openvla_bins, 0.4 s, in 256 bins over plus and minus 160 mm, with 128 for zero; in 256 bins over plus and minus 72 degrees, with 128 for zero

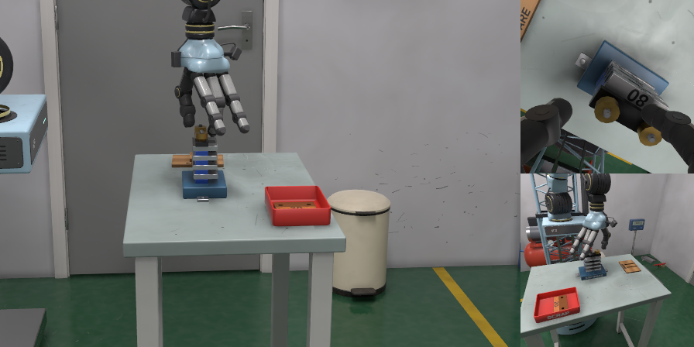R -125 -109 1823, -1 96 27, 58 23 -78, 69, tips 0 -47 176, 30 118 163, 0 45 178, -30 123 159. Camera 533, 1 -96 -27

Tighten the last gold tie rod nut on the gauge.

128 109 123 128 128 128 117 128 128 128 128 127 129 128 128 128 128 128 128
